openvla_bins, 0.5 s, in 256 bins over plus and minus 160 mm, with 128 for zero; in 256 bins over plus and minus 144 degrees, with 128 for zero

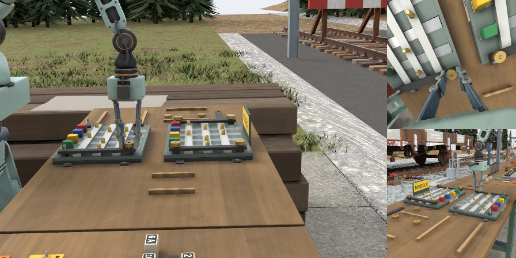R -183 33 1484, 2 97 23, 100 1 -10, 28. Base. Camera 439, -2 -97 -24

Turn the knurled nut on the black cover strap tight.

129 127 128 129 183 141 35 128 128 128
